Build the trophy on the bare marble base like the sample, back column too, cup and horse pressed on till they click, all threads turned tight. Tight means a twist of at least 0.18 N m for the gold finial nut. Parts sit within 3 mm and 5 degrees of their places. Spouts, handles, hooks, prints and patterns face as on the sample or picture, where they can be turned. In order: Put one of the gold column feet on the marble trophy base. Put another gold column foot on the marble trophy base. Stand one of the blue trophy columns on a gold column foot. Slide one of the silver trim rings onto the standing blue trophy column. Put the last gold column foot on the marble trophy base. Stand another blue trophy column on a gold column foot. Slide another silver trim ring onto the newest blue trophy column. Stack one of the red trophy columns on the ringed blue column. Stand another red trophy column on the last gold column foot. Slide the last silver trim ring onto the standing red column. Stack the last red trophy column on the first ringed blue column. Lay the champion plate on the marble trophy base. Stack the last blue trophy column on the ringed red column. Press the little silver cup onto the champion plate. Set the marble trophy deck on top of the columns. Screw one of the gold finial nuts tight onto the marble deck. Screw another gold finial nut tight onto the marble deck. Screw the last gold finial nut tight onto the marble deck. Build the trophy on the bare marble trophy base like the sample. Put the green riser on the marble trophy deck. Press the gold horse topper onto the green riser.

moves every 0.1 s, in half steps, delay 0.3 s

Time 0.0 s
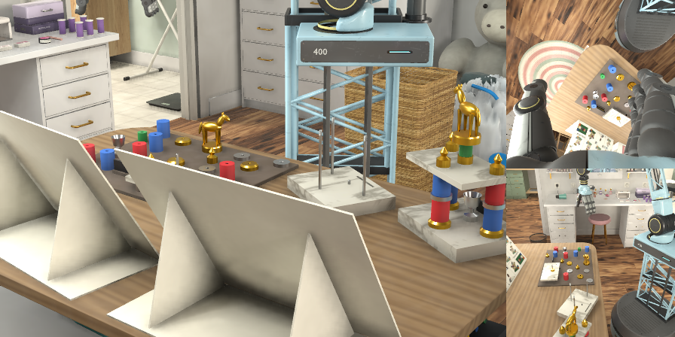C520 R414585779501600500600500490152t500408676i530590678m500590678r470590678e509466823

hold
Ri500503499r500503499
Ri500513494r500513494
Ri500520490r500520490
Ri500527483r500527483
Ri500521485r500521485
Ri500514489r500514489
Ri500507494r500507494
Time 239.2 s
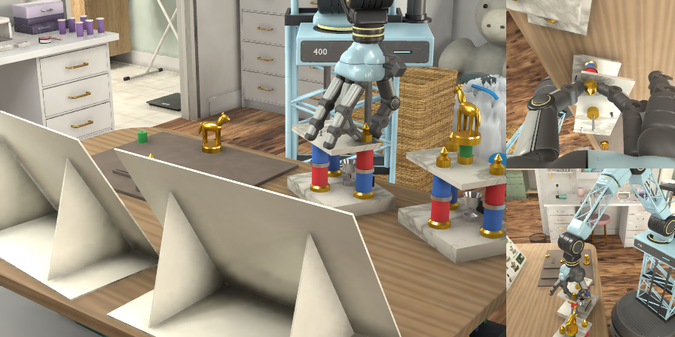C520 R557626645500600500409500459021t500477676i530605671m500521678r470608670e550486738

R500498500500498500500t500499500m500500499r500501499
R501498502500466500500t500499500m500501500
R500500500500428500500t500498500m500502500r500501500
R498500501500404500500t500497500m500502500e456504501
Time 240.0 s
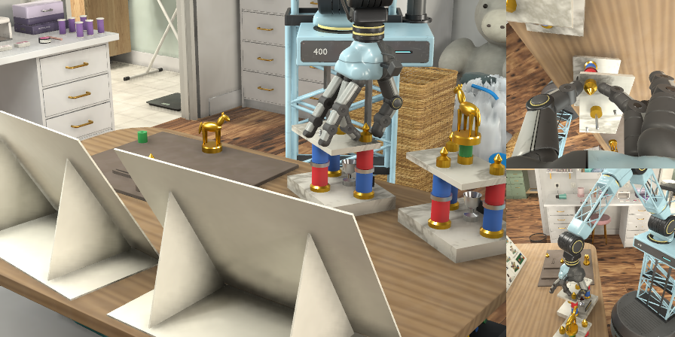C520 R557626645501600500412501452027t500474676i530607670m500524678r470609670e549486738

R500502503500398500500t500506500m500495500
R498502501500416500500r500506495
R500502500500452500500t500501500m500495500
R502502499500480500500t500504498i500505495m500494498r500500501
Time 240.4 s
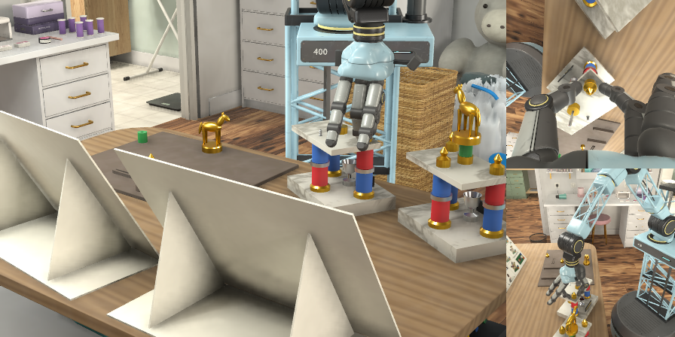C520 R557625645500600500459500409029t500473676i530617663m500525678r470617664e540487738

R500502500t500508497i500502499m500489496r500493506
R500502500500518500500t500512495i500497502m500483493
R500500500500558500500i500494505m500484494r500490508
R500500500500590500500t500512496i500492506m500484494r500493505e533492501
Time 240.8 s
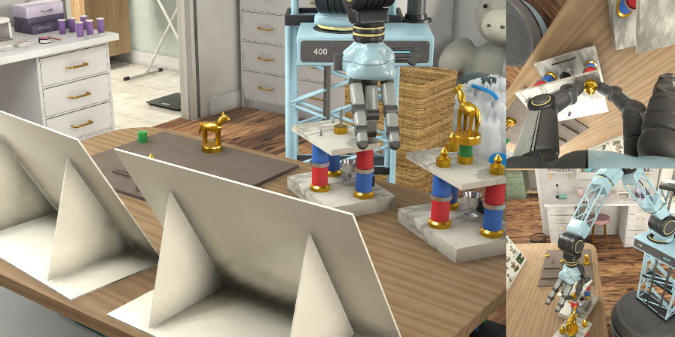C520 R557626645500600500508500400022t500476676i530619662m500521678r470625657e535489738

R500498500500600500500i500492506r500496503
R500498500500602500500i500493505r500498501
R500498500500602500500
R500498500500602500500
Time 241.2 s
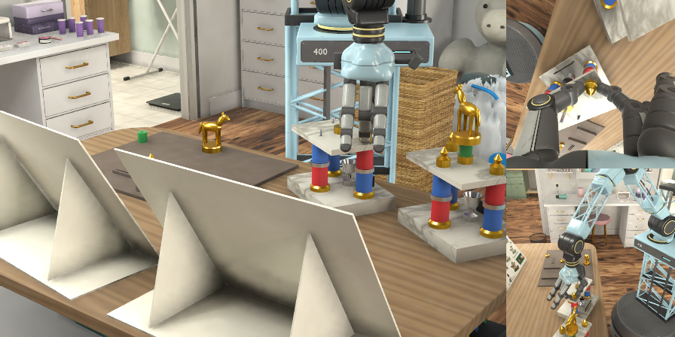C520 R557626645500600500482500402019t500477675i530615665m500520678r470612667e539488738

R500498500500600500500
R502498499500594500500t500509497m500487495r500503498
R500496500500564500500t500503499m500496499r500502499
R500494500500530500500t500499500m500499500r500501499
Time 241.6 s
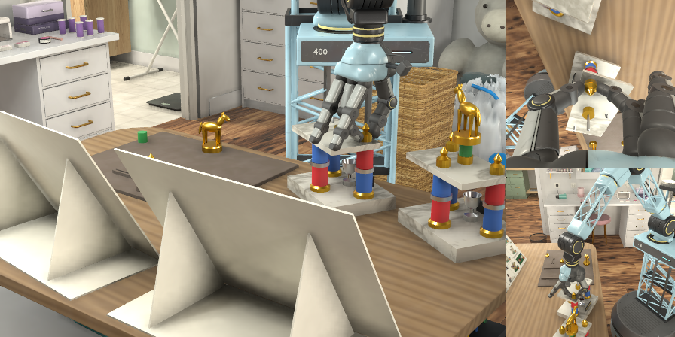C520 R557626645500600501416501446019t500477675i530607671m500520678r470604673e548486738

R499496498500508500500m500500499
Rt500499500m500500499
R500500500500500500500t500499500m500501500r500498502
Rt500497500i500503498m500503500r500500501
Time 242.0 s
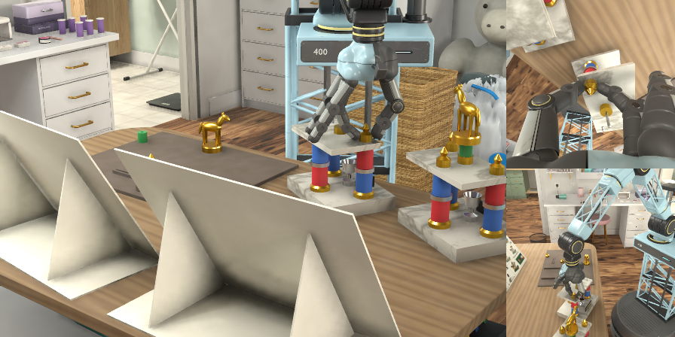C520 R557626646501600501400501490021t500477676i530607671m500521678r470603673e555486738

Rt500496500m500503500
Rt500497500i500504497r500506496
Ri500508494r500513491
Ri500509493r500511492
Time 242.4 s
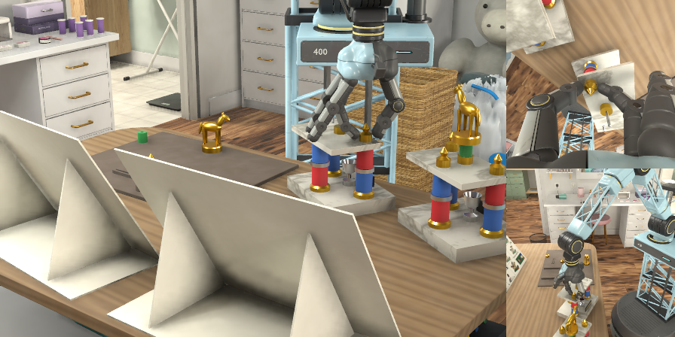C520 R557625645501600501400501492025t500475676i530608671m500523678r470603673e555486738

R500500500500494500500i500510492r500515489
R500500500500460500500i500508493r500511491
R501502502500422500500i500506495r500509492e463502500
R498502501500402500500
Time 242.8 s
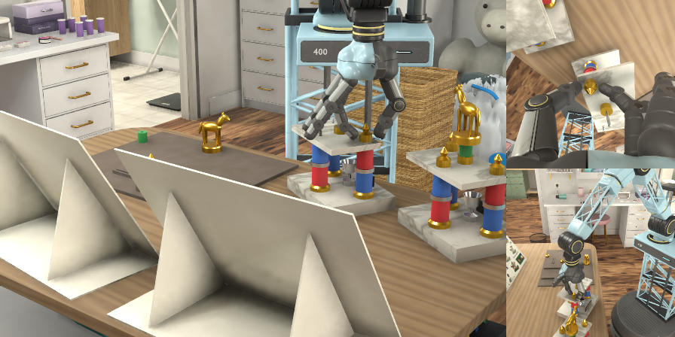C520 R557626645501600501400501492029t500472676i530615665m500525678r470612667e555486738

R498502501500398500500i500502498
R500500500500398500500r500502499
R501500502500400500500t500501500
R498500501500400500500t500504500m500497500e452510503
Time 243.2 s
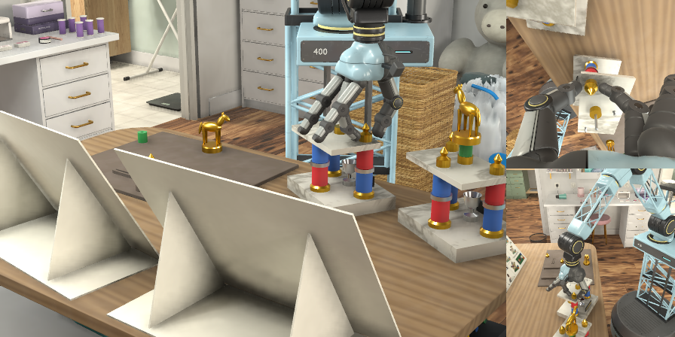C520 R557626645500600501414501449030t500472676i530624658m500525678r470623658e549486738

R498502501500400500500t500505500m500496500
R498502501500422500500t500505500m500496500
R500502500500458500500t500505500m500496500
R502502499500484500500t500502499m500497499
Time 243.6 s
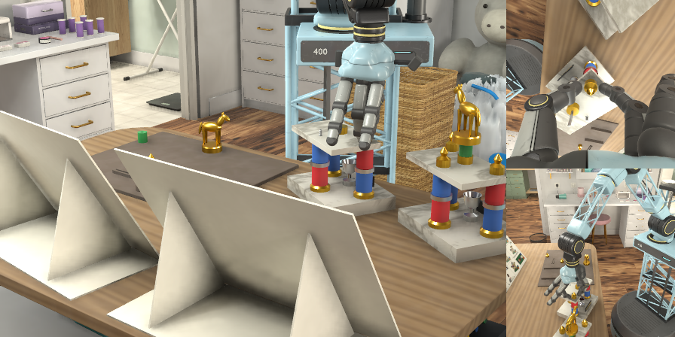C520 R557626645500600501470500404028t500473676i530621660m500525678r470625657e540488738

R500502500t500506498i500501499m500490497r500496503
R500502500500526500500t500510496i500497502m500484494r500493506
R500500500500566500500t500511496i500494505m500483494r500493506
R500500500500594500500t500511496i500493505m500483494r500492506
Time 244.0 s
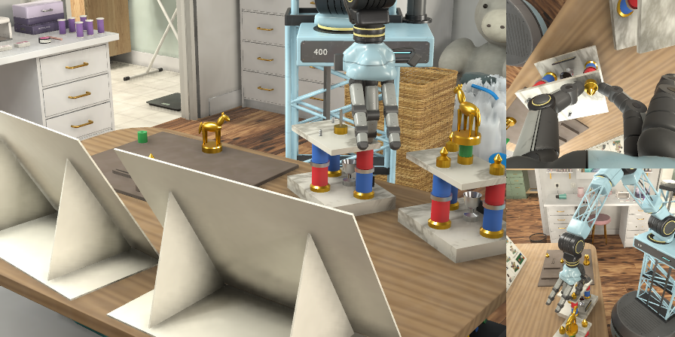C520 R557626645500600500508500400023t500477676i530621661m500522678r470625657e535489738

R500500500500602500500i500495503r500492506
R500498500500602500500i500496503r500492506e537492500
R500498500500602500500i500493504r500492505
R500498500500600500500r500492505
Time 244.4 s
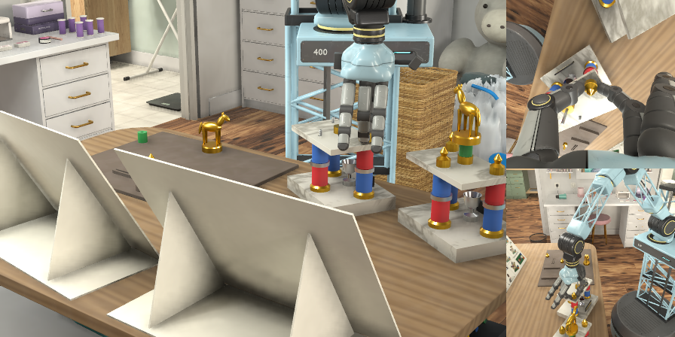C520 R557626646500600501470501405020t500478675i530613667m500521677r470617664e541488738

R500498500500600500500i500497502r500493504
R500498500498590501500t500507498i500500501m500489497r500497502
R500496500498558501500t500502499i500502499m500497499r500502499
R500496500500524500500t500499500m500501500r500504497
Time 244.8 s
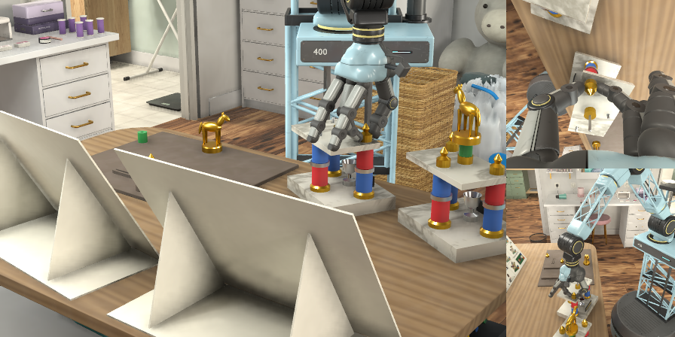C520 R557626646500600501414501449020t500478675i530605672m500521678r470606671e549486737

R500496500500506500500
R500498500500488500500t500499500i500502499
R500500500500452500500t500499500i500502499m500501500
R500502500500416500500t500497500i500502498m500502500r500501500
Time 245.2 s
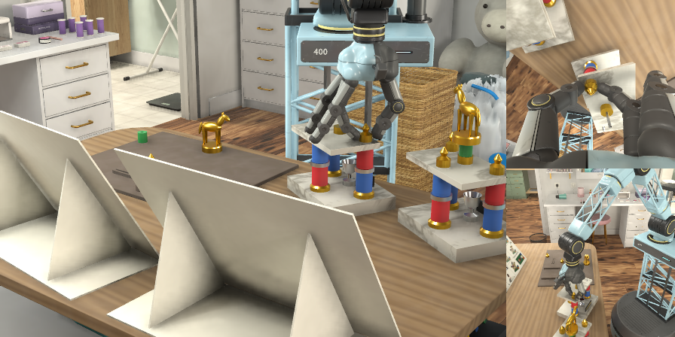C520 R557626646500600500400500491021t500477676i530605672m500522678r470605672e554486738

R498500501500400500500t500498500i500503498m500502499e453504501
R500500500500398500500
R498500501500400500500t500499500i500515490m500501500r500507495
R500502500500400500500t500501500i500522483m500500501r500516487
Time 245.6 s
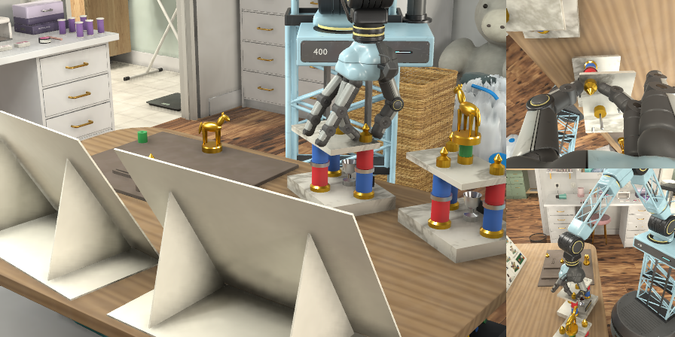C520 R557626645500600501408500462025t500475676i530604673m500523678r470608669e551486738

R501500502500398500500t500505500m500497501r500515488
R498500501500400500500m500496500
R498502501502428499500t500505500m500495500e462510499
R500504500502464499500t500501500m500499500
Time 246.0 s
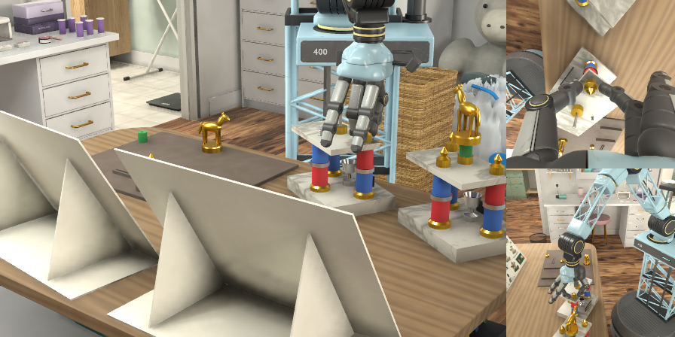C520 R557626645500600500457500410028t500474676i530613667m500525678r470615665e542487738

R500504500500490500500t500504499i500504496m500493498r500499501
R500502500500502500500t500508497i500501499m500486495r500494505
R500502500500534500500t500512496i500496503m500482493r500493506
R500502500500572500500t500511496i500494504r500492506
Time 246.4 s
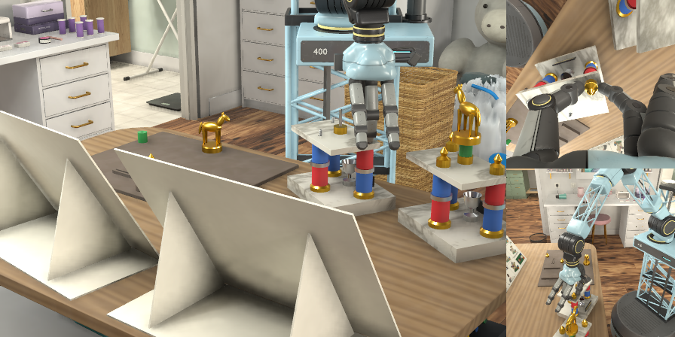C520 R557626646500600501507501400023t500477676i530619662m500523679r470624657e535489738

R502500499500596500500t500512496i500494504m500482494r500492506
R502500499500604500500i500497502r500492506
R499500498498604501500r500492505e541492501
R499500498498602501500i500502498r500492505
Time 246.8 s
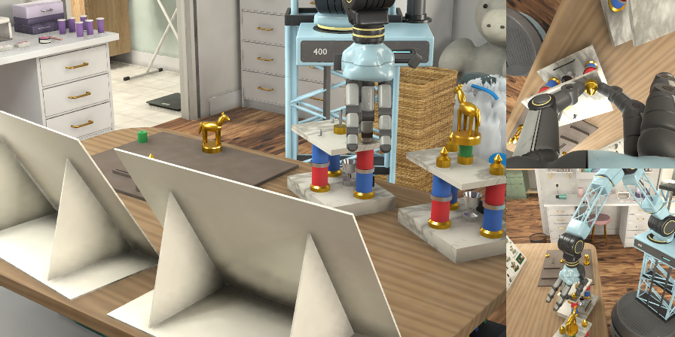C520 R557626646500600501493501400021t500478676i530614666m500521678r470619662e538488738

R499500498500600500500m500482493r500492505
R500498500500600500500i500503498r500492505
R500498500500584500500t500507498i500503498m500490497r500497501
R500496500500550500500t500501500i500502499m500499500r500504497
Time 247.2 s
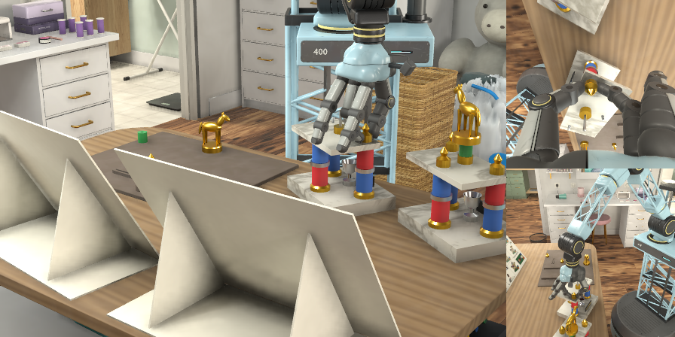C520 R557626646500600501422500437020t500478676i530605672m500521678r470608669e547487738

R500496500500520500500t500499500m500501500
hold
R500498500498482501500t500499499m500500499
R500500500498442501500m500501499
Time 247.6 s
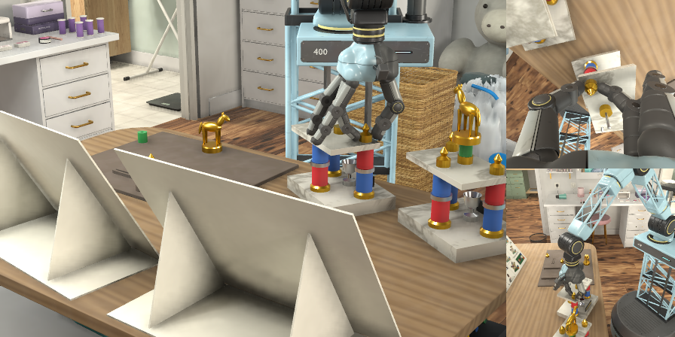C520 R557626646500600501401500488021t500477676i530603673m500522678r470602673e554486738

R498500501500412500500t500496500i500502499m500503500r500502499
R498500501500400500500t500497500e452506500
R500500500500398500500i500509494r500508495
R500500500500398500500i500512492r500510493
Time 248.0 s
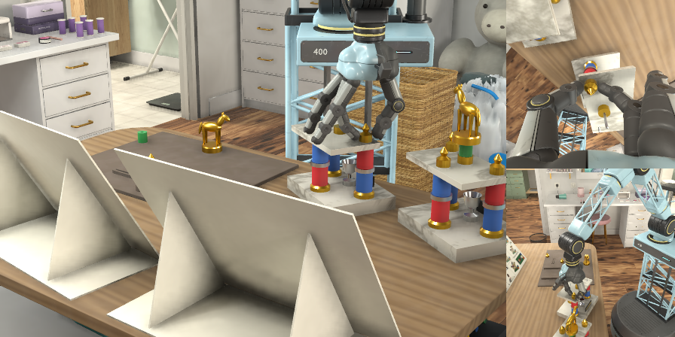C520 R557626645500600500403500475025t500476676i530605672m500523678r470607669e553486738

R500502500500400500500t500502500i500518486m500498500r500515489
R498502501502400499500t500505500m500495500
R500502503502404499500m500495500
R498502501500436500500t500505500m500495500
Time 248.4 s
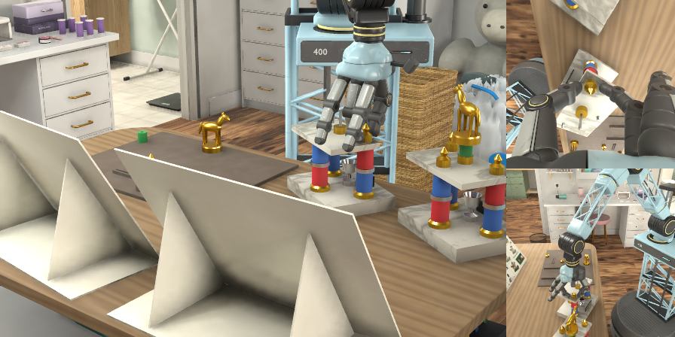C520 R557626645500600500444500417030t500473676i530611668m500526678r470614665e544487738

R500502500500470500500t500501500m500498500e483506499
Rt500504498i500499501m500492497r500498502
Rt500508497i500495504m500486495r500493506
Rt500511496i500491508m500482493
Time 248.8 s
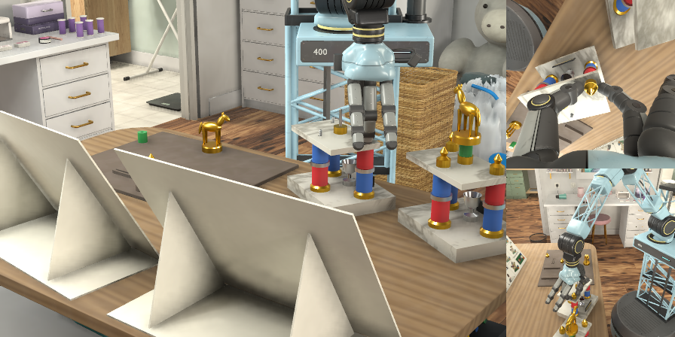C520 R557626646500600501501501400023t500476676i530624658m500522678r470624657e536489738

Rr500492506
Rt500511496i500492506m500482493r500492506
Ri500492506r500492506
Ri500492505r500492505
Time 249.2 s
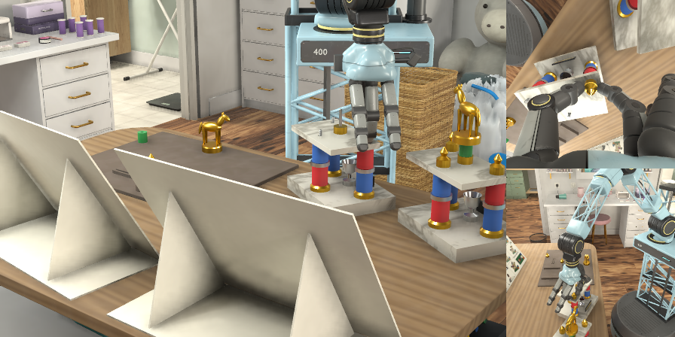C520 R557626645500600501508501400020t500478675i530620661m500521678r470619662e535489738

Ri500493505r500492505
R500500500500506500500t500512496m500480493r500492505
R500500500500540500500t500513495i500496502m500479491r500492504
R500498500500578500500t500514495i500501499r500494503
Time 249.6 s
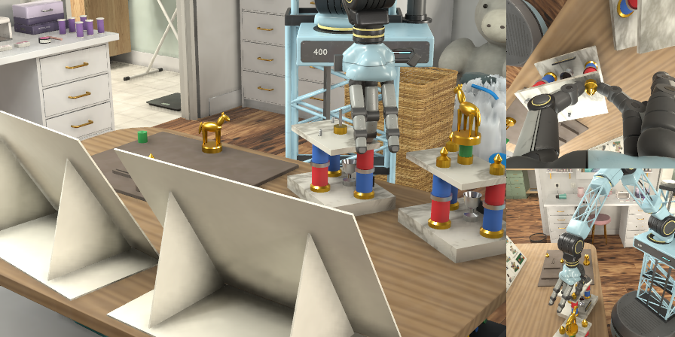C520 R557626645500600501508501400019t500478675i530610669m500520678r470610669e535489738

R500498500500598500500i500501499r500496502
R500498500498602501500i500498501r500495502
R500498500498602501500i500496502e538490501
R500498500500602500500
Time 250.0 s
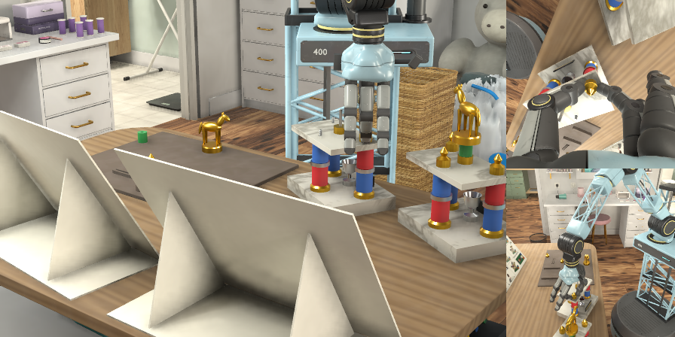C520 R557626645500600501480501402019t500478675i530605672m500520678r470600674e539488738

R499498498499600498500i500496502m500478491
R500496500500600500500t500513495i500496502m500480492
R500496500500578500500t500506498i500499501m500490497
R502494499500542500500t500500499i500502499m500499500
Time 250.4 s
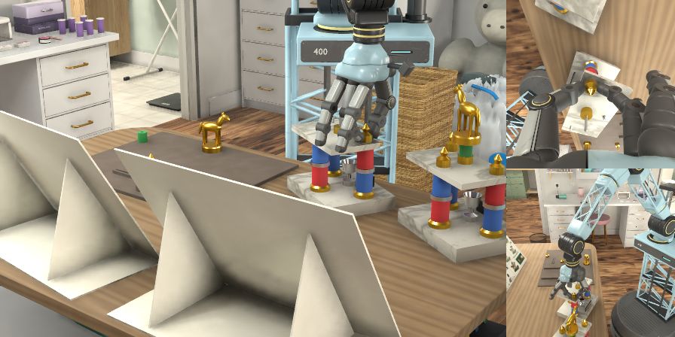C520 R557626646500600501420501441019t500478675i530602673m500520678r470595676e547486738

R500494500500516500500t500499500m500501500
hold
R500500500500474500500t500499500m500500499
R500500500498434501500t500498500m500501499
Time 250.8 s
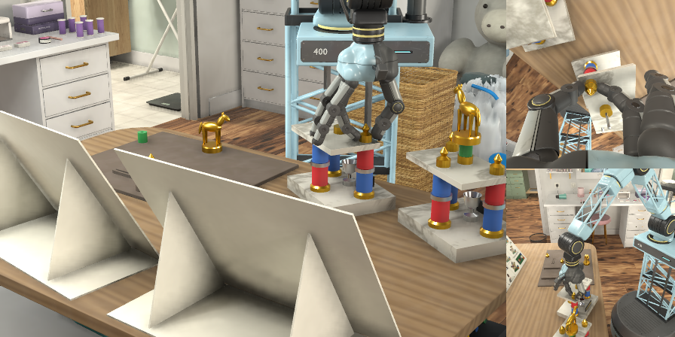C520 R557626645501600501401501489020t500478675i530601674m500521678r470595676e554486738

R498500501498406501500t500497500m500502499
R500502500500398500500t500497500m500502500
R500502500500398500500e452508500
R500500500500400500500i500510494r500514493
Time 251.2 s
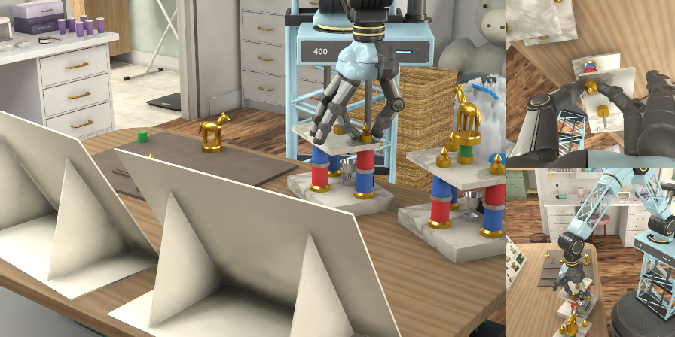C520 R557626645500600500402500480023t500476675i530602673m500523678r470595676e552486738

R500500503500400500500t500502500i500522484m500498500r500530481
R500500503500398500500t500504500i500520485m500496500
R500502500501410502500
R500502500500442500500t500504500m500496500
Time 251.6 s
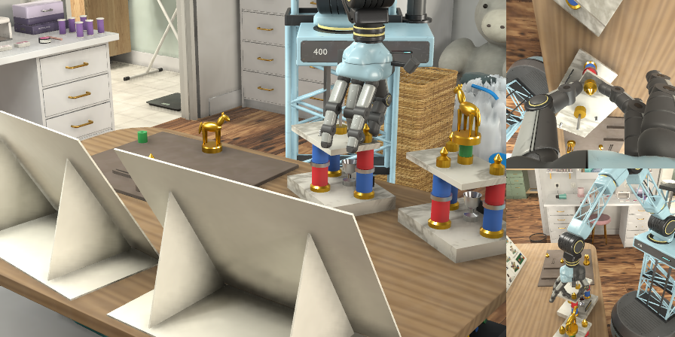C520 R557626645500600500440500420028t500473675i530603673m500524678r470595676e543487738

R500504500500476500500t500501500m500498500
R500502500500494500500t500506498i500497503m500490497r500498501
R500502500500512500500t500511496i500493506m500482493r500494505e497502497
R500502500502550499500t500514495m500479491r500493506
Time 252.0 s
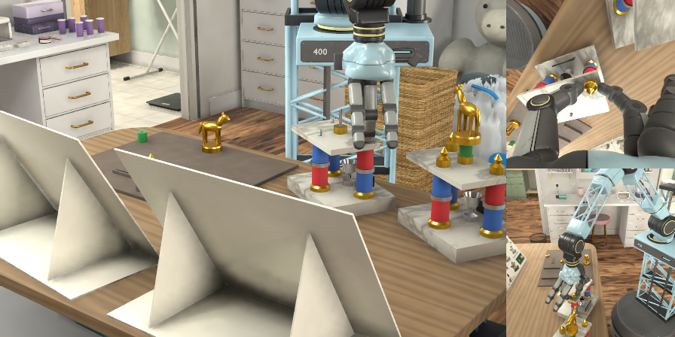C520 R557626645500600500505500400023t500476676i530624658m500522678r470624658e536488738

R498500501502584499500t500513495i500492506r500492506
R500500500500600500500t500514495i500492506m500479491r500492506
R500498500498602501500i500492506m500479492r500492506
R500498500500602500500i500492505r500492505
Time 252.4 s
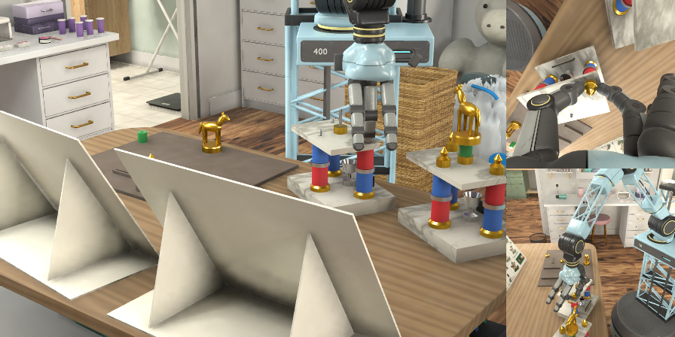C520 R557626645500600500494500400020t500477675i530619662m500521678r470620661e537488738

R500500500500600500500i500492505r500492505
R500498500500600500500i500493504r500492505
R500498500500598500500t500511496i500494503m500482493r500493504e535496501
R500498500500572500500t500505499i500499500m500492498r500499500
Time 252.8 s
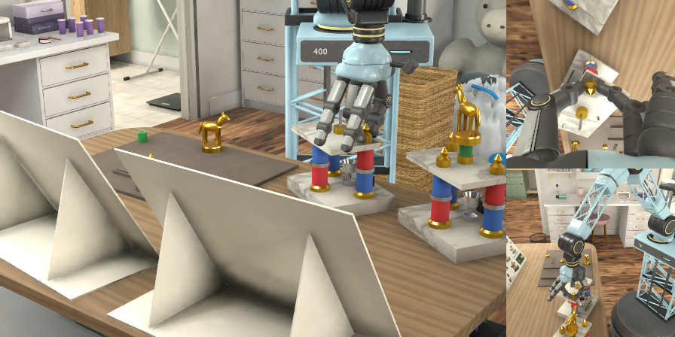C520 R557626645500600500429501429020t500478675i530609669m500521678r470610669e546486738

R500496500500536500500t500499500i500504498m500499500r500504497
R500496500500512500500m500501500
R500498500500500500500t500499500r500504498
R500498500500466500500t500499500m500500499
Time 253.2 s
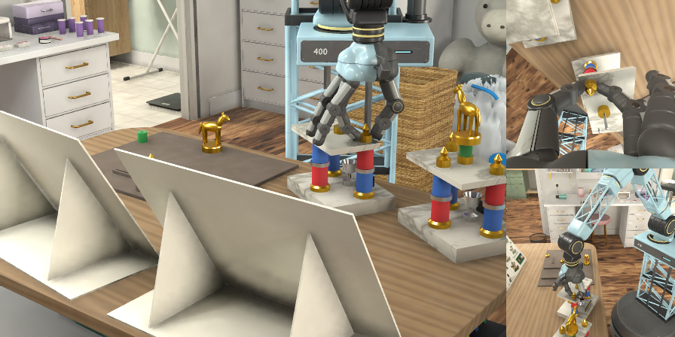C520 R557626645501600500401501487020t500478675i530602673m500521678r470601673e553486738

R500500500498426501500t500497499m500501499
R498500501498404501500m500501499
R500500503500400500500t500498500
R501500502500398500500i500508494m500502501r500508495
